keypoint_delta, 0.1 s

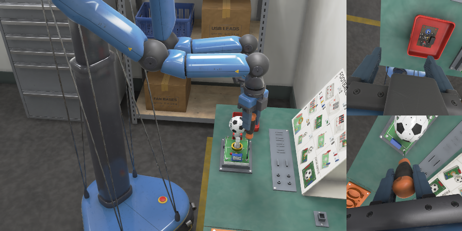R 236 833 1063, 0 100 0, 75 0 66, 33. L 268 930 1392, 0 100 0, -15 0 -99, 84. Base. Camera 1045, -2 60 80, 100 3 0

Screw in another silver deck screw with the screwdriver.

R499500499534501517468501485 L500500500 B500500500
